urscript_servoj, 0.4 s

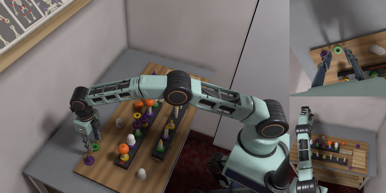R joints -28 63 0 45 1 71 19, 633 313 72, 0 0 -100, 13 -99 0, 50. Torso joints 285. Base. Camera 90 715 1035, 38 -57 -73, -84 -54 -1
servoj([-0.4801, 1.1037, -0.0075, 0.7938, 0.0101, 1.2433, 0.3400])
rq_move(163)
set_torso([0.285])
set_base([0.000, 0.000, 0.0000])

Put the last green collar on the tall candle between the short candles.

servoj([-0.4790, 1.1174, -0.0074, 0.8104, 0.0099, 1.2126, 0.3387])
